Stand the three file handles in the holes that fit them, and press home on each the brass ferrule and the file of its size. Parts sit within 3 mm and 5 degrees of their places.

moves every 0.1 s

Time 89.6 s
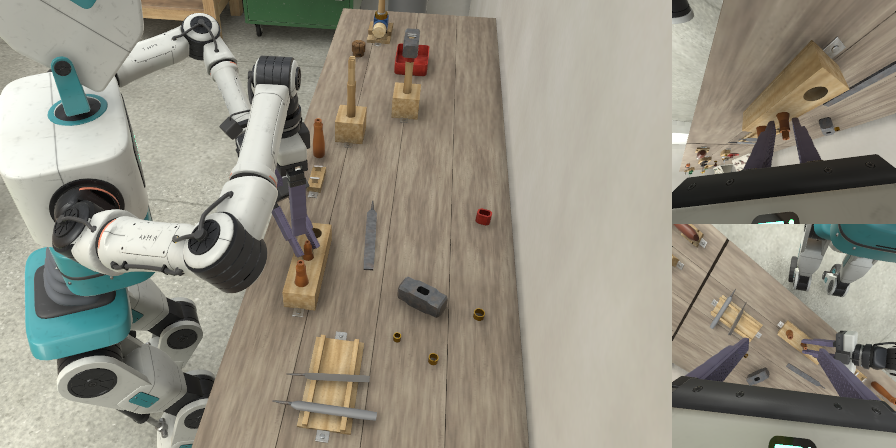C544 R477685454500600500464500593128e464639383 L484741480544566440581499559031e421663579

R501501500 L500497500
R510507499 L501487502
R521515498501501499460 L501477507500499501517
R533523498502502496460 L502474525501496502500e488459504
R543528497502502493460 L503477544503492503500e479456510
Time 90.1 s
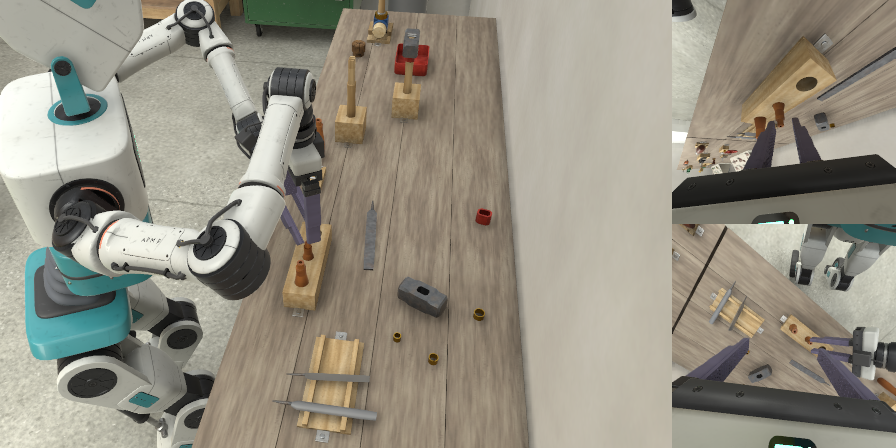C544 R486691453502600501466499594117e465643382 L485733485545568442579500561031e418652580

R550532497503503491460 L505482557506486505500e475464513
R555535497504505488460 L505488563508480508500e475472513
R557535497504505487460 L505491566508476510500e477476510
R557535497503505486460 L504492567508474511500e480486511
R556535497503505486468 L503493567508474512500e483495512
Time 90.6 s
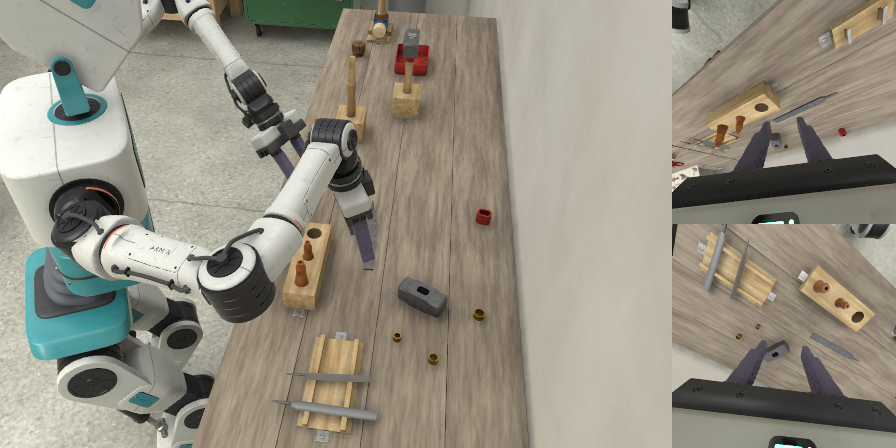C544 R515710452522597506473500596054e467652381 L487726519551580470551500586048e405637587

R556535497504505486500 L503493567507474512500e487494507
R557535496504505486500 L503494566505474513500e490497506
R557534496503505486500 L502494566503474513500e493504507
R557534497503505486500 L501495566502474513500e497505505
R557534497503505485500 L500494565501474513500e501501500
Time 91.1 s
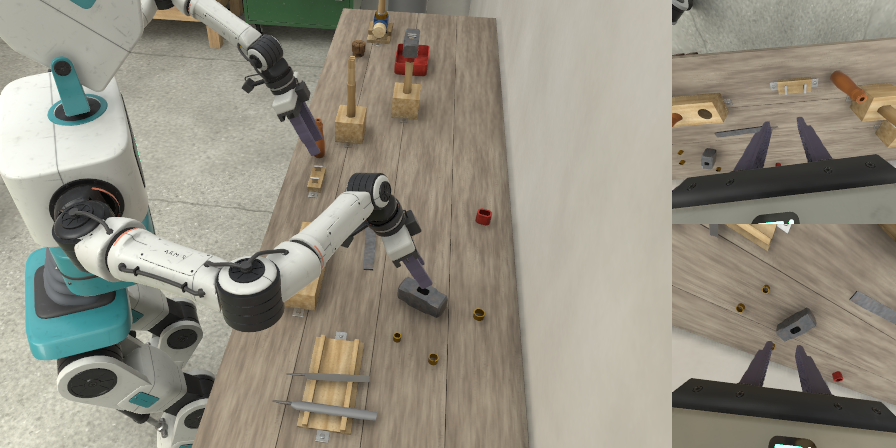C544 R546729450546588508482500598043e471661384 L488722556538593498504500600048e399638591

R556534496502505486500 L500494563500475513500e505503498
R554533496502504487500 L501495562499476512500e508513501
R548529497501503490500 L501500556499481510500e508517502
R539524498501502493500 L500505545499488506500e507513501
R528517499 L501510527500494503500
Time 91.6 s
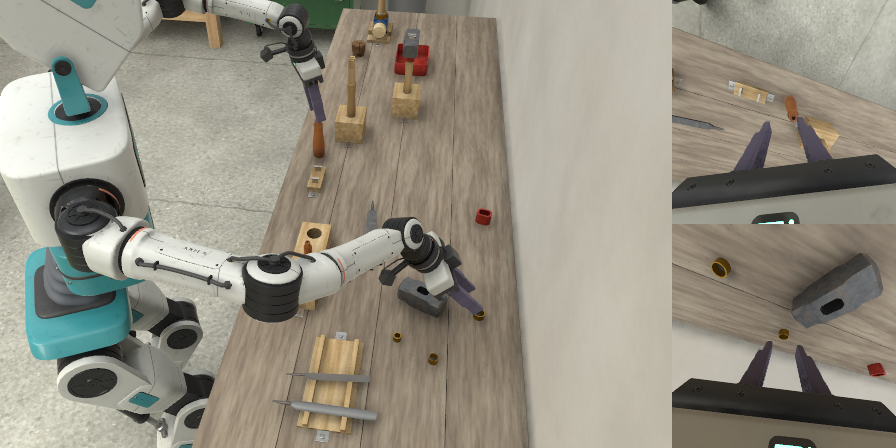C544 R573746448562578507489500599043e476672396 L488721587517598506466500594048e402643592

R518511499501501498500 L501513511501497501500
R509505500 L500510503
R503501501500500499500
hold
hold
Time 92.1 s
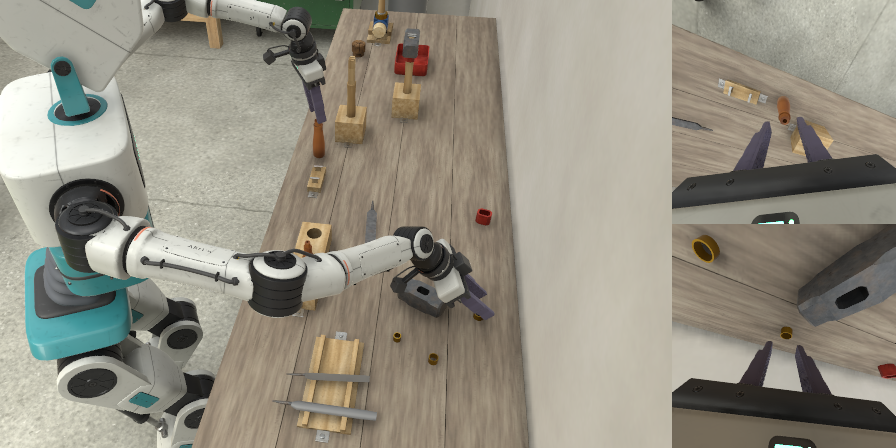C544 R578749448564577507489500599043e477675400 L488725590516598507464499593048e403645592

L501511501499500500500
L500522501
L500525501
L500520501500500499493
L500512500
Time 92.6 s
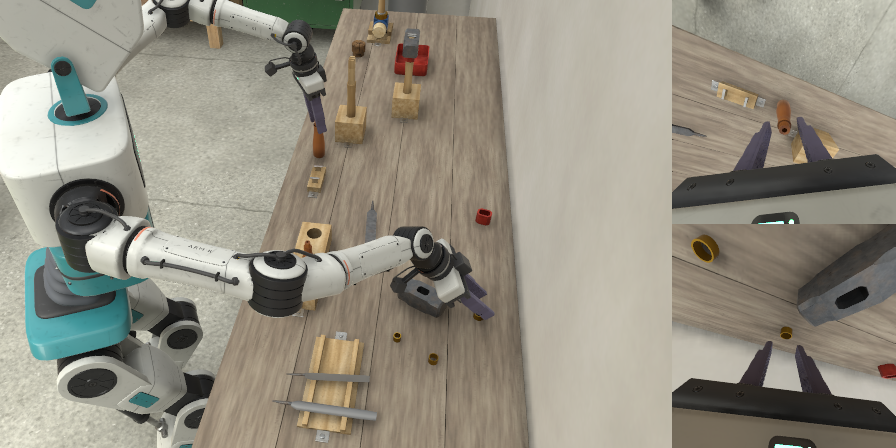C544 R578749448564577507489500599043e477675400 L488734590516598506464500593048e404650593

L500505500500500500500
hold
hold
L500500500500500500493
hold
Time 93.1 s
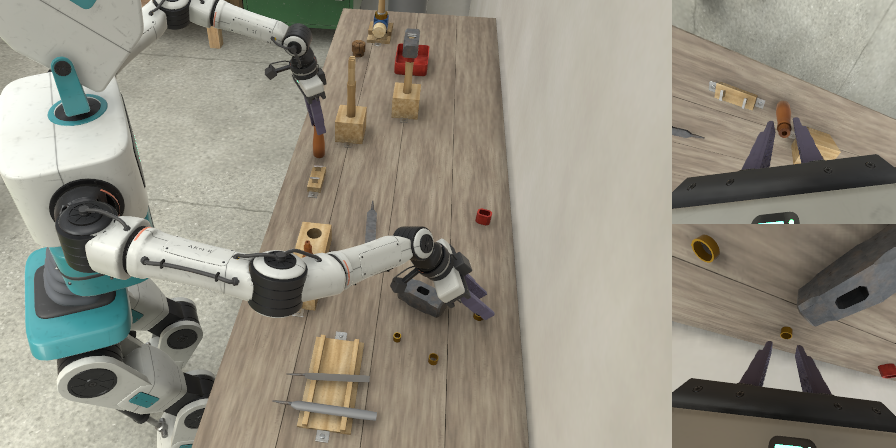C544 R578749448564577507489500599043e477675400 L488735590516598506464500593034e404650593

L500500500500500500493
hold
L500500500500500500493
hold
L500500500500500500493
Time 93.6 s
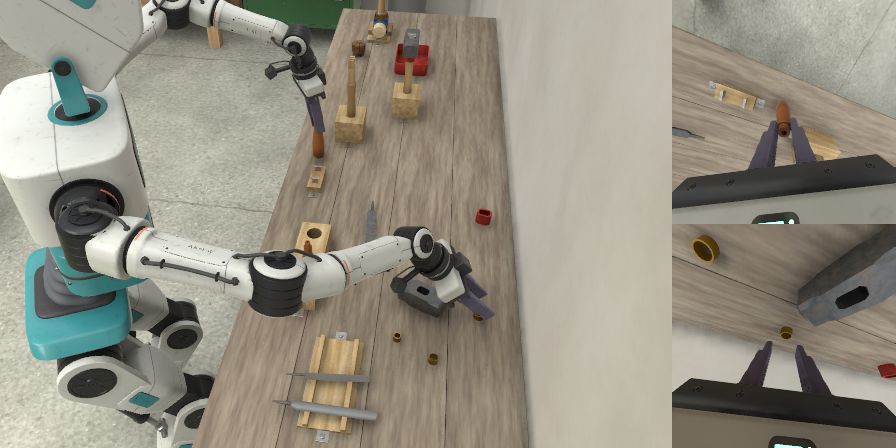C544 R578749448564577507489500599043e477675400 L488735590516598506464500593023e404650593

L500498500
L500487500
L500475497
L499467484
L500466470e501478491
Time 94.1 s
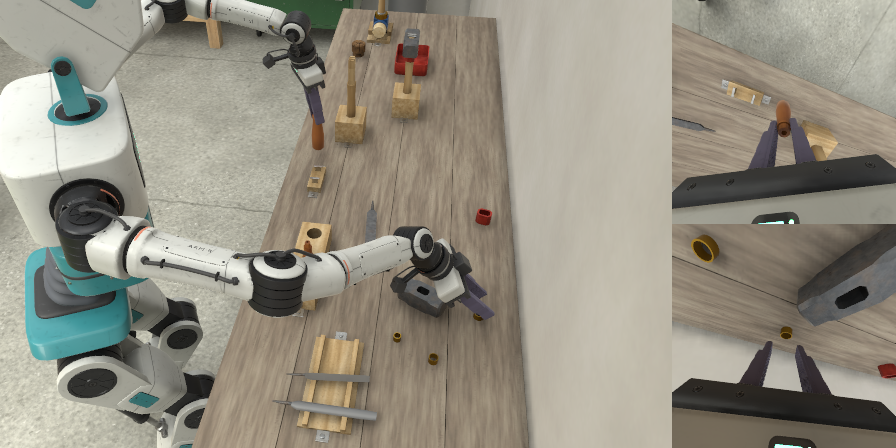C544 R578749448564577507489500599043e477675400 L488724585517598506464500593023e403646592

L500474453e506478486
L499484442e510483484
L499492437e513486481
L499495436e516488478
L498497436e518490475
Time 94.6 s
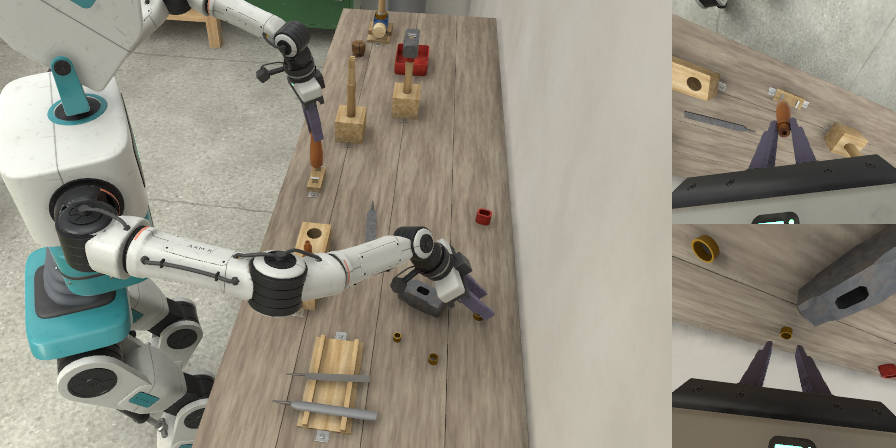C544 R578749448564577507489500599043e477675400 L487717553516598507464499593023e409637582

L499498436e519491472
L499499436e520493469
L499499436e519494466
L499499436e519496462
L499500438e518498461
